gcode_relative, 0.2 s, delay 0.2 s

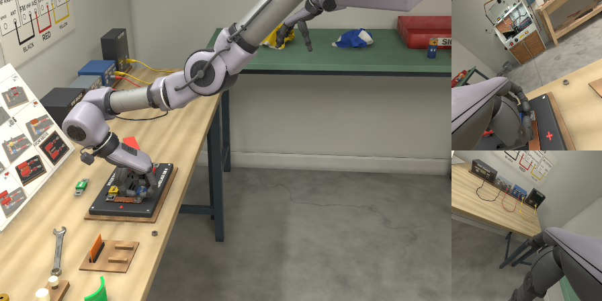R 408 -474 183, 0 0 -100, 100 0 0, 96, tips 15 -12 123, 26 105 124, 5 106 125, -16 106 122, -40 102 103. L 430 378 35, 0 0 -100, 79 61 0, 2, tips 15 -34 109, 22 -56 110, 5 -45 63, -12 -42 56, -28 -40 51. Base. Camera -304 1189 704, 46 -76 -46, -86 -50 -3

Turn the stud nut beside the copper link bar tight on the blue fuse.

T2 G91 G1 X1.9 Y0.4 Z-0.3 A0.1 B-0.3 C23.7 S5.0
T2 M100 (thumb) 0.0 1.1 0.3
T2 M100 (index) 0.1 -2.7 0.0
T2 M100 (middle) 0.0 0.5 1.1
